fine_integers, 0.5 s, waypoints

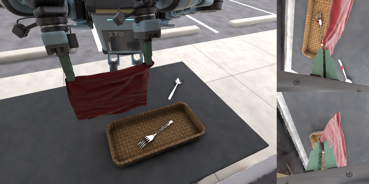R 634 -165 286, 36 9 -93, -90 -23 -37, 7. L 573 74 288, 37 9 -92, -90 -22 -38, 2. Base. Camera 969 -2 552, -69 8 -72, 9 100 2
63366,-16520,28574,-22340,17347,-3375,694,57284,7399,28819,-22174,17326,-3414,196,0,0,0

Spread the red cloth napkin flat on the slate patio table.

62139,-16811,25440,-22340,17345,-3374,503,55697,7000,25796,-22205,17345,-3385,0,-5,3,0
